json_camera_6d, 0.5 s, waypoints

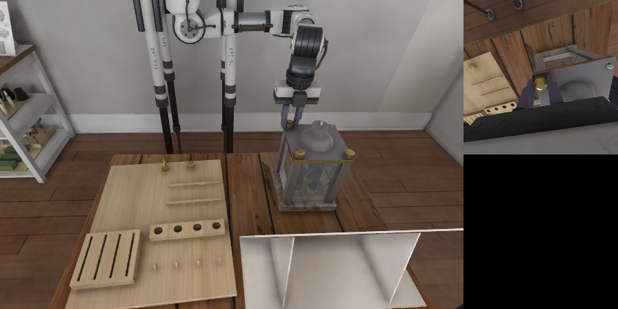R 167 -92 737, -3 74 67, 100 0 4, 25. Base. Camera 646, 3 -74 -67
{"arm": {"position": [0.167, -0.092, 0.737], "rotation": [-0.031, -0.671, 0.741, 0.999, 0.000, 0.042], "gripper": 0.025}, "base": [0.000, 0.000, 0.000]}

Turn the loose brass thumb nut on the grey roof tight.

{"arm": {"position": [0.167, -0.092, 0.737], "rotation": [-0.152, -0.666, 0.730, 0.988, -0.081, 0.132], "gripper": 0.040}, "base": [0.000, 0.000, 0.000]}
